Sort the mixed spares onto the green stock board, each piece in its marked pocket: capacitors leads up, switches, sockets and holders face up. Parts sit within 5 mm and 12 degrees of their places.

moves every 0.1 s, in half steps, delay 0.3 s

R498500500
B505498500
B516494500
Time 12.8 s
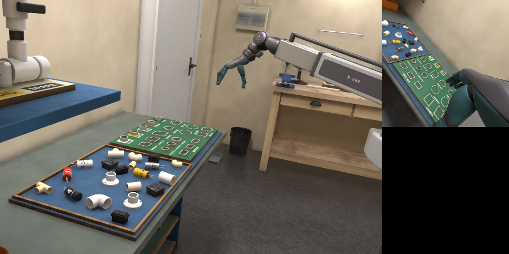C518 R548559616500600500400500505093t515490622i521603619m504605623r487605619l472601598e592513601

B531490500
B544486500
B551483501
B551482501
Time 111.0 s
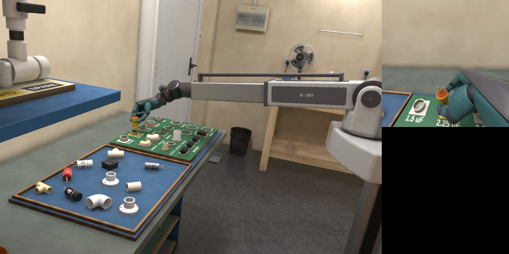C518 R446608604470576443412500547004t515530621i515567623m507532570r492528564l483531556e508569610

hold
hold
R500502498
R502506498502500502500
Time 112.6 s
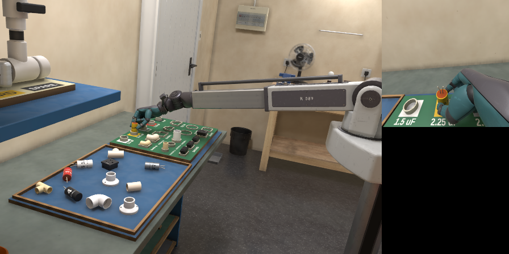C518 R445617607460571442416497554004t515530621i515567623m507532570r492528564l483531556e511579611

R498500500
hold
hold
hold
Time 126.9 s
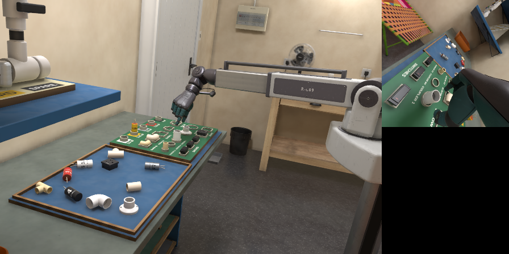C518 R495603598478597509461500408027t515515622i515580623m507534584r491531578l482532570e533552610

R472504381507480527500m500501501
R472504379505480527500
R472504381504480528500
R470506382504478528500
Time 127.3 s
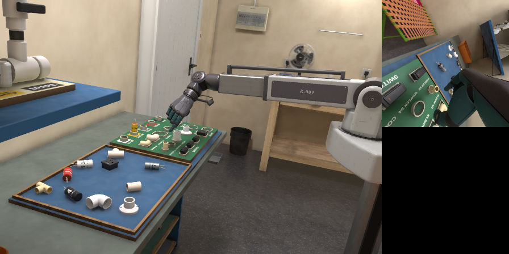C518 R489603573459591510476500403027t515515622i515580623m506536587r491531578l482532570e534553587

R470514382501478526500
R471526387501480526500
R475544407498484523500
R482556428500488518500
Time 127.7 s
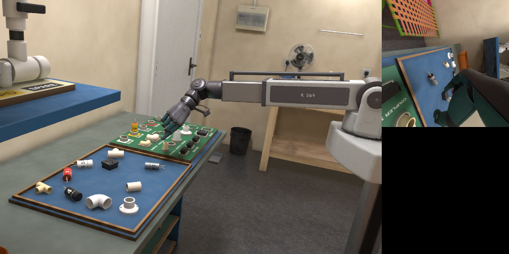C518 R482604548441580506491501400027t515515622i515580623m506536587r491531578l482532570e535557567

R489556457498492511500
R495546483499496504500
R497528496
hold
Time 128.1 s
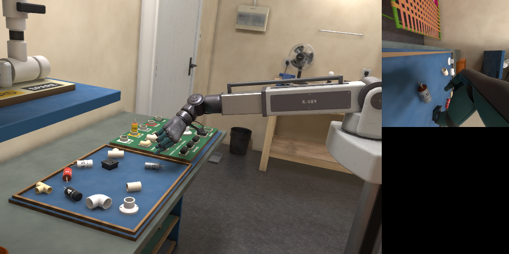C518 R478613529429571500501501400027t515515622i515580623m506536587r491531578l482532570e534567552

hold
R498500502
hold
hold
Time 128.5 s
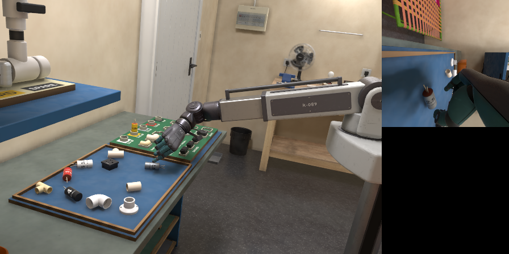C518 R478618528429570499502500400027t515515622i515580623m506536587r491531578l482532570e533573550

R498500502
R499500504
hold
R500500502
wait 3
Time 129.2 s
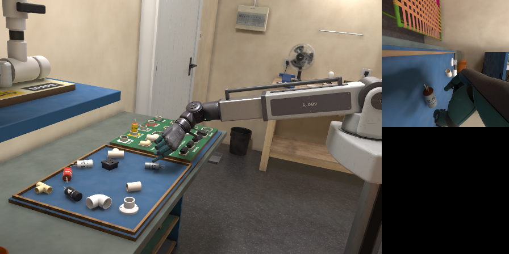C518 R477618528429570499502500400027t515515622i515580623m506536587r491531578l482532570e533573551

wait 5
R498510500t500503500i500502500
R498522500t500504500i500499500
R498534500498500500500i500495500
R498538500
R498532502i500501500
R500522502t500501500i500500499
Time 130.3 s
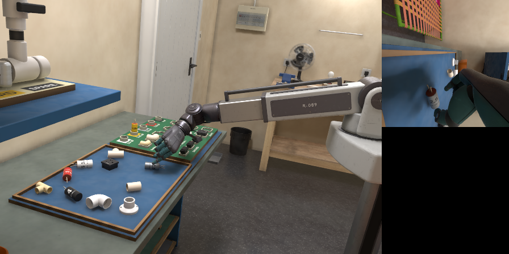C518 R477620528429570499502500400025t515518622i515579623m506536587r491531578l482532570e533575551

R500512500t500501500i500498500
hold
Ri500499500
hold
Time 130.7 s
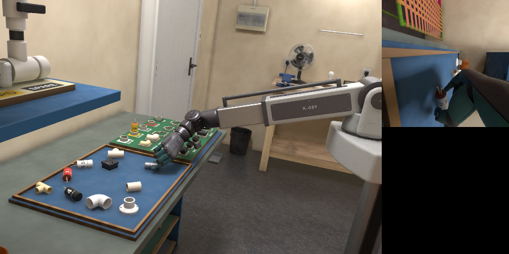C518 R477626529429570498502499400022t515519622i515577623m506536587r491531578l482532570e533581551

Rt500502500i500494500
Rt500505500
Ri500494500
Rt499505500i500494500
Rt500505500i501493499
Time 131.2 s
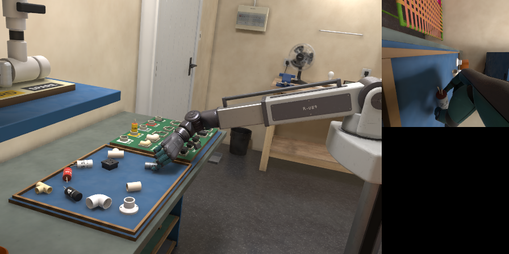C518 R477626528429570498502499400018t515521622i515572623m506536587r491531578l482532570e532581551

Rt500505500
Rt500502499i500499500
Rt500506498i500495499m500500498r500500498l501500500
Rt501510497i501490498m500498496r500499496l501499497
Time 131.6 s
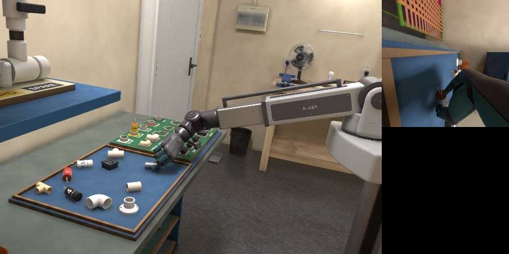C518 R477626528429570498502499400010t515526622i516565623m506536587r491531578l482532570e532581551

Rt501512496i502487497m500498496l502499496
R500498502m500498496r500499496l502499496
R500486502m501498496r500499496l502500496
R498468502m501498496r500499496l501499496
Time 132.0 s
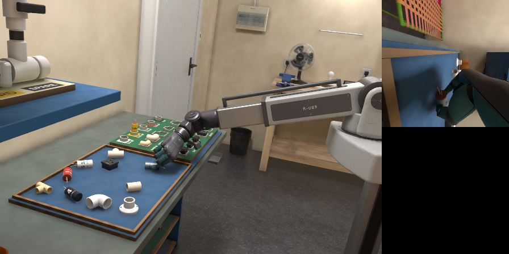C518 R477626528429570498502499400008t515527622i515565622m506536585r491531577l482532569e532581551

R495442507499504496500m500499496r500499496l501499496
R493422518500512492500m500499496r500499496l500499496
R489414537498528482500m500499496r500499496
R481420557496542472500m500499496r500499496
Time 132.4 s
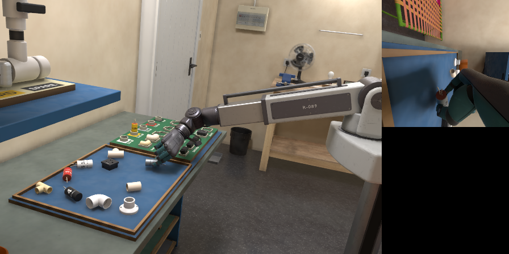C518 R477622529429570498502499400006t515527622i516564622m507533580r492530572l484530563e533578551

R475442570494550469500m500499496r500499496l500501499
R475468576491554467500
R473488579487556468500m500500497r500500496l500501499
R473496581484556469500
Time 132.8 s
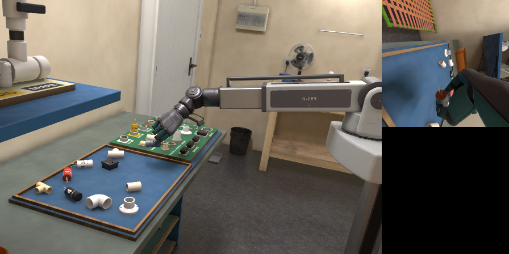C518 R475605538442580512479499402006t515527621i516564622m507532575r492528568l483530559e531561553

R473498581480556471500
R474498583478556472500m500501498r500501498l501500500
R476500584476556474500
R476500584473556477500
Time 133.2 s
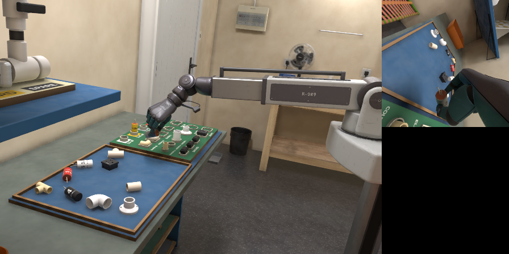C518 R471603555469593520443499418006t515527621i516564622m507532572r492528565l483531557e524553560

R476500584471556479500
R476500584470556484500
R478500586469556488500
R480500586465556491500
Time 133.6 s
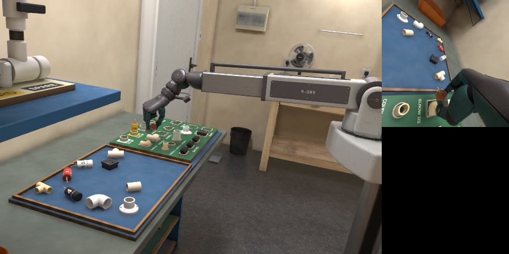C518 R466603571493599510415499447006t515527621i516564622m507533570r492529565l483531557e515551574

R480500586464556493500
R480500586465554497500
R482502585465554501500
R484502585466554505500
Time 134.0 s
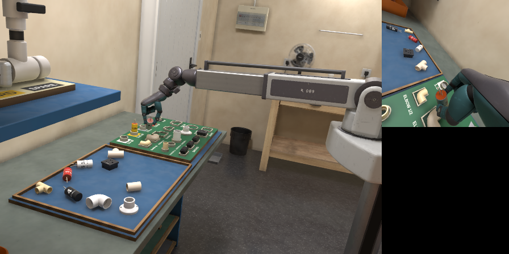C518 R462603588502599486401500485006t515527621i516564622m507533570r492529565l483531557e511552590

R486502584467556509500
R486504582468556513500
R488508582468556515500
R487510578471554518500
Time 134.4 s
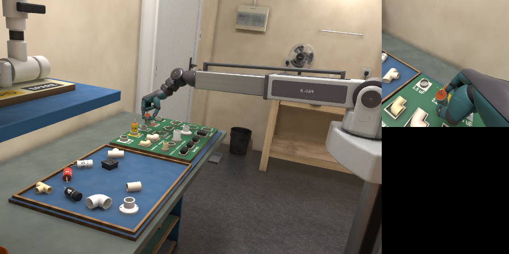C518 R458603606491592462403501524006t515527621i516564622m507533570r492529565l483531557e511555607

R488520572475550519500
R490530561479544518500
R494538542486530513500
R496538519493518507500
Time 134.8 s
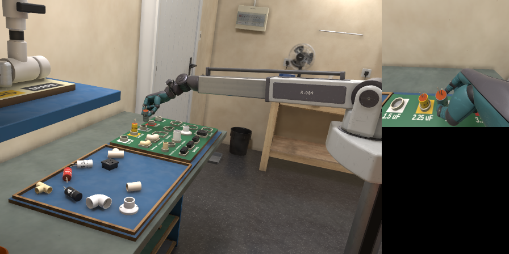C518 R454604622464579451420501560006t515527621i516564622m507533570r492529565l483531557e516562617

R497524505
hold
R500502500
hold
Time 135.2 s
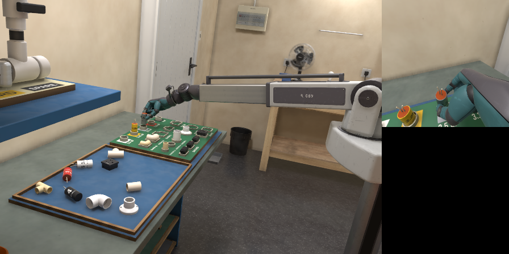C518 R453611630449571452433501574006t515527621i516564622m507533570r492529565l483531557e519572621

hold
hold
R499498496
Rt502511497r500500498
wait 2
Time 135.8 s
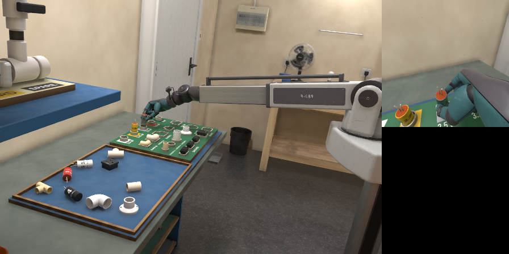C518 R453612630449571452433501574006t515527621i516564622m507533570r492529565l483531557e519573621

R498502500
R496504503500500498500
R495506507
R497508505500500498500
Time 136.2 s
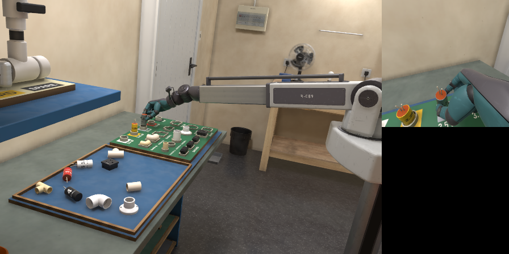C518 R453612630449571453433501574006t516527622i516564622m507533570r492529564l483531556e519573620

R498512502
R498512500
R498512500
R500512498
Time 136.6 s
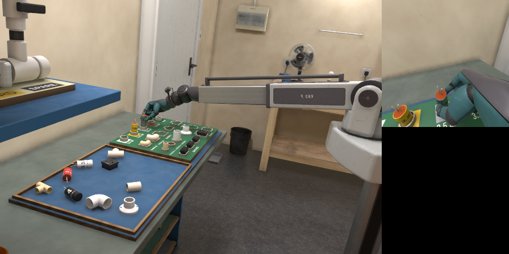C518 R452613631449572452433502574006t516527622i516564622m507533570r492529564l483531556e518574621

R500512498
R500512500
R500510500
hold
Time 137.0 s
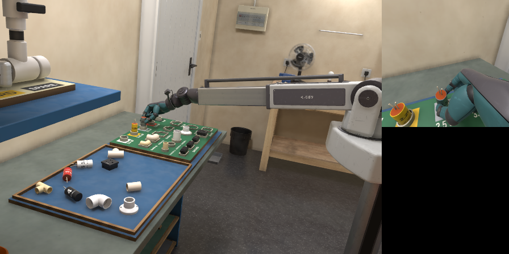C518 R452616631449572452433502574006t516527622i516564622m507533570r492529564l483531556e518576621

hold
Rt500510498i501491498
R498500498500498500500t500504499i500496499r500500499
Rt500499500i500501500r500500501l500500501
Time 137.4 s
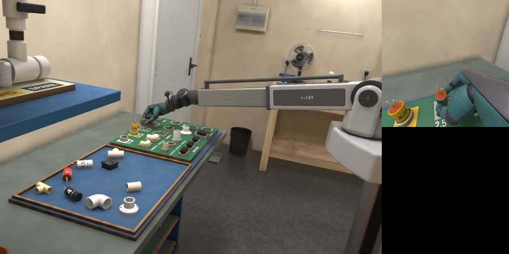C518 R452617631449572452433502574006t516527622i516564622m507533570r492529564l483531556e518578621

Rr499500500l500500499
R500500500t500499500i500501500r500500499l500500499
Rr500500499l501500500
Rt500498500i500502500l500500501
Rt500496500i500506500m500500503r500500503l500500502
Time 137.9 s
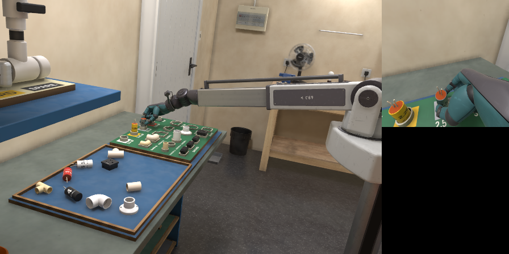C518 R452617631450572452432502574009t516525622i516565622m507533570r492528565l483531556e517578622

R500486500t500496500i500507501m500500506r500499505l500500505
R500468498500502500500m499502511r499502508l500501510
R501444494i500503500m500502507r499501506l500500506
R500426482500502500500m500501504l500500506
R504428446502504498500m500501503r500501503l500500505
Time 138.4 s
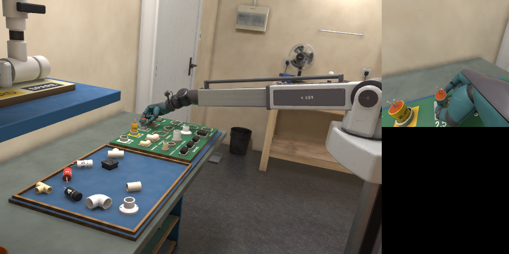C518 R452617631450572452432502574014t515523622i516569622m507533572r492528566l483531557e518577622

R507444411502504498500r500501503
R510470388502506498500m500501503r500501502
R511488382504506497500m500501503r500501502l500501502
R510498378504506497500m500501503
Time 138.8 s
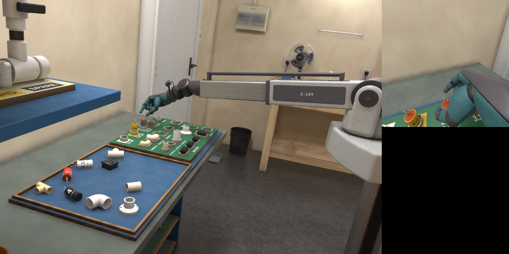C518 R453603626449572453434502575018t515521622i516574623m507534581r492530575l483531566e518565616

R510500378502506498500i500501500m500501503l500501502
R510500378502506498500
R510500376503506495500
R510500378503506495500i499500500l500501501
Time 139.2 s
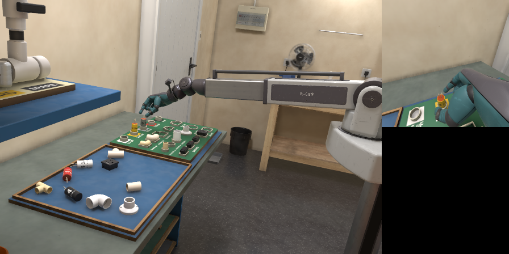C518 R455600602448574457438501578019t515521622i516574623m507536584r492531578l483531569e522561592

R510500378502508498500
R510500378502508498500
R510500378501506496500
R509500380501506496500
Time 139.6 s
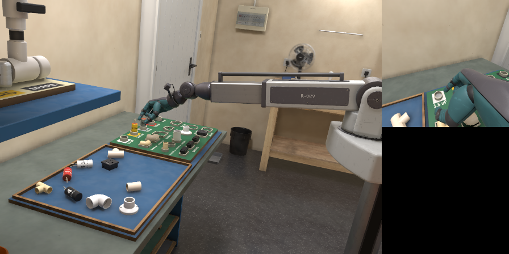C518 R458599576448576462442501581020t515521622i515575623m507536586r492531579l482532570e525560567

R511500380501506496500
R511500380501506496500
R510500378501506496500
R508500378504506497500
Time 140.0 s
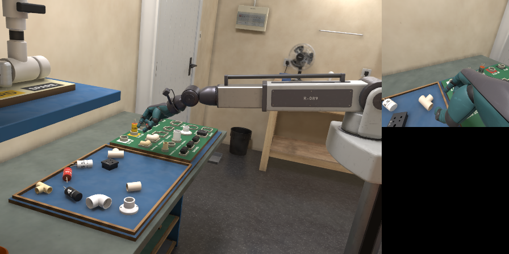C518 R460599551448578466446501584020t515521622i515575623m507536586r492531579l482532570e528559542

R510502378504506497500
R511504380501506496500
R511508380501506496500
R509522384501506496500
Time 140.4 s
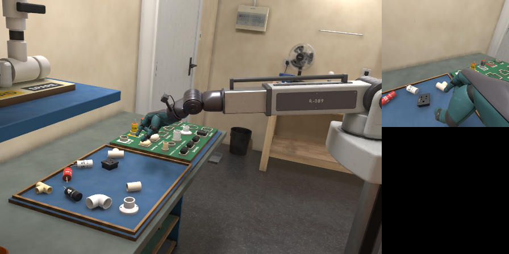C518 R463599526448580470451500587020t515521622i515575623m507536586r492531579l482532570e530558518

R509538392501506496500
R505556415
R504568440500502498500
R502562469
